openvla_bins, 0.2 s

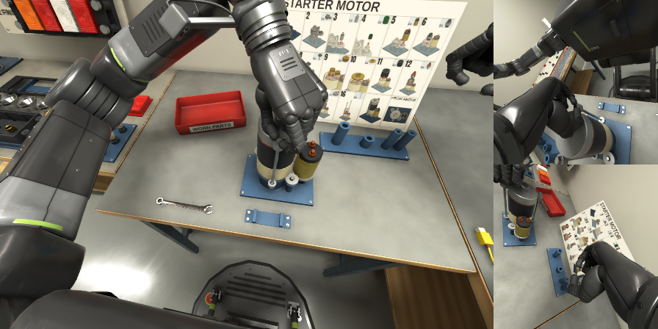R 350 -116 307, 3 54 84, -63 -64 44, 8, tips 17 30 106, 18 64 108, 6 43 74, -10 41 66, -21 39 60. L 55 -32 315, 9 62 78, -51 -64 57, 1, tips 19 -35 106, 18 -57 108, 6 -44 66, -10 -41 59, -22 -40 54. Base. Camera 1266, -3 -54 -84

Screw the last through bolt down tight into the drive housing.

128 128 128 128 128 128 23 128 128 128 128 128 128 128 128 128 128 128 128 128 128 128 128 128 128 128 128 128 0 128 125 126 129 130 126 128 128 126 128 127 126 129 127 127 128 128 128
